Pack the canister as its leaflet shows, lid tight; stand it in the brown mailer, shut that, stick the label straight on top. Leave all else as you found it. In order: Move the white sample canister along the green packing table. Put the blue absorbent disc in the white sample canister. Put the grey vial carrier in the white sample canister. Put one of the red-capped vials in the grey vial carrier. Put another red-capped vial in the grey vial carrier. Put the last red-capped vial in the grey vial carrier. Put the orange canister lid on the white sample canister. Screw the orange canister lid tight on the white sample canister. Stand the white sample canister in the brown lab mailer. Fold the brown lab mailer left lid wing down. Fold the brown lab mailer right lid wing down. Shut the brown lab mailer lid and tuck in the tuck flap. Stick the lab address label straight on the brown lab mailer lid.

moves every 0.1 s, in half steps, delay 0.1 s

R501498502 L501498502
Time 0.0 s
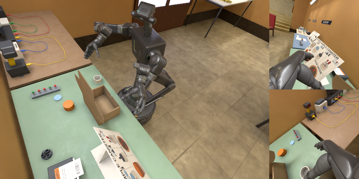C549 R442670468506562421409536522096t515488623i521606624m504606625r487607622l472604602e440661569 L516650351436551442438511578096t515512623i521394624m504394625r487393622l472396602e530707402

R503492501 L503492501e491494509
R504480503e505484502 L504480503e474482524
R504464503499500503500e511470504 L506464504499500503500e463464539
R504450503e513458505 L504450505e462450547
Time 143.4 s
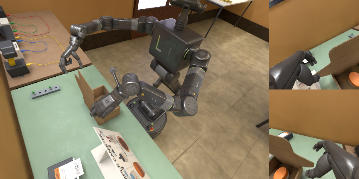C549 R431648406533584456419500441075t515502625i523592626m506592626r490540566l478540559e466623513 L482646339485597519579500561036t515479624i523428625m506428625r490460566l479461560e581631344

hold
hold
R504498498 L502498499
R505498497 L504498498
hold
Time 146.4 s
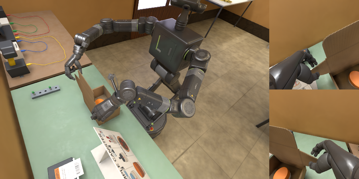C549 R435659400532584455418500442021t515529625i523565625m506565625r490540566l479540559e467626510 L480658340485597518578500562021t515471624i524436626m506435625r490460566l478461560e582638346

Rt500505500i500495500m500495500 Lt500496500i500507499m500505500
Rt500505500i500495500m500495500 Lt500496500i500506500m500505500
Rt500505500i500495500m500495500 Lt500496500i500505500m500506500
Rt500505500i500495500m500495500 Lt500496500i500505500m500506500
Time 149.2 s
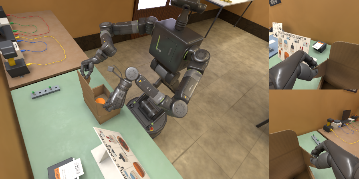C549 R449659402487584447403500523000t516541624i524555626m506552624r490543556l478542551e467630499 L486658353450587501504500600000t515461624i523447626m506449624r490458556l478459551e579650353

R531502481m499495498 L493502532t502483494i497513495m500504499
R533506485 L496506533
R537510489500496500500 L500510538499504503500t499483494m500502499e494506507
R540518501496496506500t497517493m500499500 L511518537494504507500
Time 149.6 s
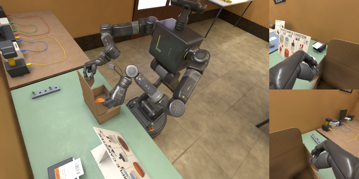C549 R453659400484583447404499527000t519540625i524558626m506550623r490543556l478542550e468631494 L485658358446584499499500600000t518462624i524445627m506451624r490457556l478458551e577652355

R542526509491494513500e503518512 L521526534489504514500t497483493m500500499
R541532512488494517500t495517493m500501500 L526532532486504518500
R541536512486494518500 L525536530486506518500t496482493m500499501
R539542513485494516500t494517493 L525540530486506518500t496484494m499504498
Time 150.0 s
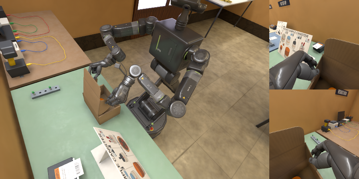C549 R459662402476578442404492528000t520540625i524560627m506550624r490543556l478542550e469634496 L489661362438578493498508600000t519463625i524443627m506452623r490457556l478458551e581656355

R536546512486492518500t493515494m500496498 L524546528486506518500
R532552511485492520500 L521550526483506521500
R531554510484492523500 L519554522482506522500t495482493e547530506
R528554507484494523500 L516554519482506522500e544526508
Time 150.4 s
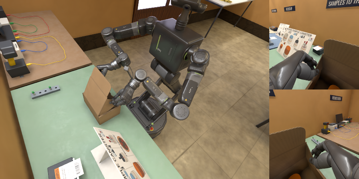C549 R464668406466567434406481530001t519540625i524560627m506550623r490543556l478542550e471642501 L494668366427567485496518598000t518463625i524444627m505453623r490457556l478458551e590663356

R522552505484494523500e526556519 L513552518482506522500m501502499e538524511
R517550503485494520500e533564522 L511550515483504519500e533524513
R514548502488494517500t493516494e533560524 L508548512485504516500
R510532498494494510500e522536514 L503532507491504509500
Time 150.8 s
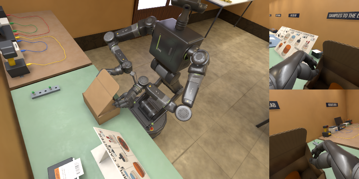C549 R467677409456551426410470533001t518539625i524560627m506550624r490543556l478542550e476652504 L497676369417551477492531595000t518463625i524444627m506452623r490457556l478458551e598668358

R506518495 Lt494482493m499502499
hold
hold
Rt495512495i498488496m500497498 Lt495486495i498512496
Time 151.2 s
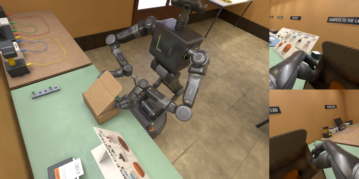C549 R468680409454545424412467534001t518539625i524560627m506550624r490543556l478542550e479657506 L498679369414545475491534594000t517464625i524444627m506452623r490457556l478458551e600670360

Rt498504499i499496499m500499500 Lt498495499i500504499m501500500
Rt500499500i500501500m500501500 Lt500501500i500499500m500499500
Rt500499500i500502500m500502500 L495506504t500501500m500498500
Rt499499500i500502500m500503500 Lt500502500i499499500m500498500
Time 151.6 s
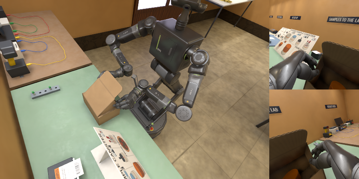C549 R468680409455545423411467533004t518537625i524562627m506551624r490543556l478542550e479657506 L498679369415546475491534594003t518465625i524442627m506452623r490457556l478458551e600670360

Rt499498499i500501499m500503500 Lt500502499i499499499m500497500
Rt499494500i499503499m500506501r500499501l500499501 Lt499505500i499495499m500492501r500501501l500501501
Rt498490499i499507498m500512501r500499502l501497503 Lt498510499i500489498m500485501r500501502l500500503
Rt498491500i499506498m500512501r500498506l500499504 Lt498508500i500488498m500485502r500501505l500501504
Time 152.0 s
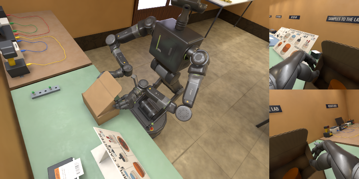C549 R468680409456546423411467532013t517534625i524566627m506556624r490542556l478541551e479657506 L498680370415547476493534594012t518468625i523437627m506446623r490458556l478458551e600670360

Ri499503498m500509501r500499505l501499503 Lt498504500i500494498r500501504l501502506
Ri500499500r500497505l501500506 Li500501499r500501507
Ri500497501r500498503 Li500504500l501501502
R504498503m500501500r500499503 L505498502r500501505l500500502
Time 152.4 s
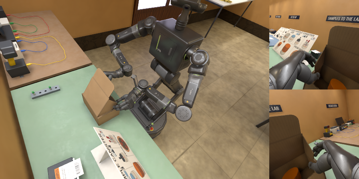C549 R468681408456547423411467531027t516526625i523570625m506566625r490540562l479539557e479657506 L497680370415547477493534594028t515474625i523430625m506433625r490459563l478460557e600670360

R518496514i500497500l500500502e510514511 L519496511r500500502
R532492529e517526527 L538492520i500501500
R532480554r500501502e521526554 L560478516m500499500
R521466572e514508571 L574466503
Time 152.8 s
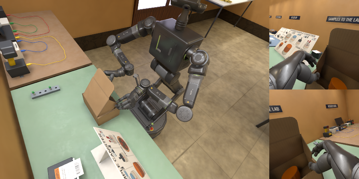C549 R472680412456547423411467531026t516526625i523567626m506567625r490539565l479539559e480659509 L502679372415547477493534594027t515474625i523432625m506433625r490460566l478460559e602670359

R510460577 L575460489l501501501
R506464568 L567466486
R502478541 L541480489
hold
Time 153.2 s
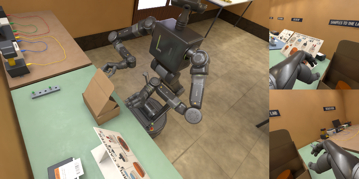C549 R474673426456547423411467531026t516526625i523567626m506567625r490540566l479539560e481658522 L516672370415547477493534594027t515474625i523432625m506432625r490460566l479461560e613667355

L499498498
hold
hold
hold
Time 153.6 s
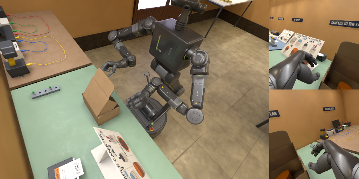C549 R474673427456547423411467531026t516526625i523567626m506567625r490540566l479539560e481658524 L517672370415547476493534594027t515474625i523432625m506432625r490460566l479461560e615666354

hold
L500500500
hold
L498500501
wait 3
Rt499499500i500502500
Rt499491501i500512502m500506501r500500503l500499501
Rt499478501i499522502m499519502r499501524l501497513
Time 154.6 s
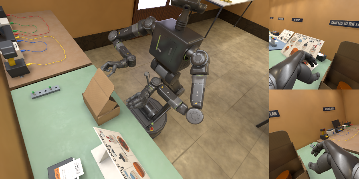C549 R474673427456547423411467531026t515526625i523567626m506567625r490540566l479539560e481658524 L516672370415547476493534594027t515474625i523432625m506432625r490460566l479461560e614666355

Rt500470500i498532499m498527502r497525550l499509538
Rt501472498i498527497m498529500r496558551l494542547
Rt501481497m498521499r498560531l491563530
Rm499513498r500544507l494552507
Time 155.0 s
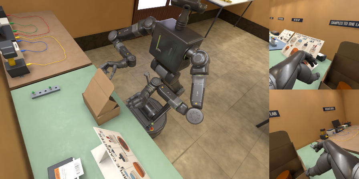C549 R474673427456547423411467531084t515497625i522599626m505593628r488561615l478547598e481658524 L516672370415547476493534594027t515474625i523432625m506432625r490460566l479461560e614666355

Rr501516498l499527495
Rr500508499l501509496
R490500498499496494500l501504498 L498492505498504496500
R475500494500486482500r500503500l500504498 L490480516492506493500
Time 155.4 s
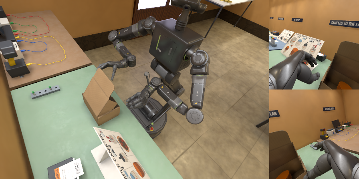C549 R474673427456547423411467531096t515488623i522605624m504606626r487604622l472600604e481658524 L516672370415547476493534594027t515474625i523432625m506432625r490460566l479461560e614666355

R462498489500478471500 L483466526488510488500e464490495
R458498487498476468500 L476460533484512485500e453488494
R457498485497476466500 L474456534483512482500
R457496483498476468500 L472456535483512482500
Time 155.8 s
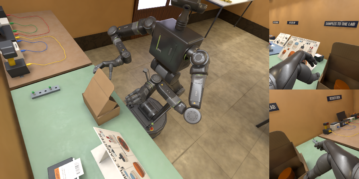C549 R468673425474552419404482520096t515488623i521605624m504606626r487607622l472604602e479650531 L514667374417551478501541591027t515474625i523432625m506432625r490460566l479461560e609665354

R458496480500476467500 L471456533483512482500
R458496476500476467500e486448518 L471456533483514482500
R457496474499474465500e486450507 L469456532484514481500
R457496474500474467500e484454499 L467456533485514483500
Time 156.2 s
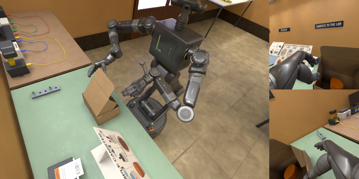C549 R461673420500555416400505504096t515488623i521605624m504606626r487607622l472604602e476640537 L508659381423559478515551585027t515474625i523432625m506432625r490460566l479461560e597663354

R458498471500476467500e481460489 L465456534483512484500
R459496469498476468500e477456475 L465454534483512484500
R460494468498476468500e477458465 L466456531483512484500
R464494471498480472500e478458464 L470462525486512484500
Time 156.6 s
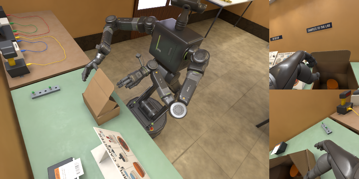C549 R453673415527551418405528486096t515488623i521605624m504606626r487607622l472604602e473631534 L501650388429566478529557577027t515474625i523432625m506432625r490460566l479461560e584658355

R468496471499482474500e482476458 L472466524487510486500
R469496466501482475500e486502451 L470466525487510486500
R469496462501480473500 L468464526487510486500
R468498455499478470500 L463462529486512484500e449458513
